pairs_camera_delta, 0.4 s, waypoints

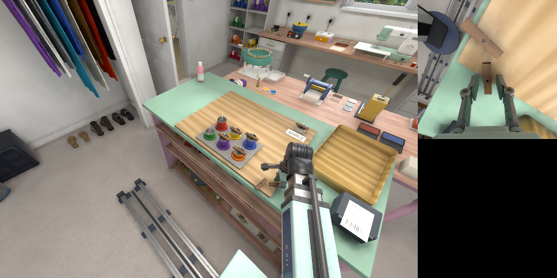R 319 204 747, 0 68 74, 10 -73 67, 36. Base. Camera 724, 0 -68 -74

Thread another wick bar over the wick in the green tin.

position x=+0 y=+0 z=+0 grip=-25 | base forward=+0 left=+0 turn_left=+0.0
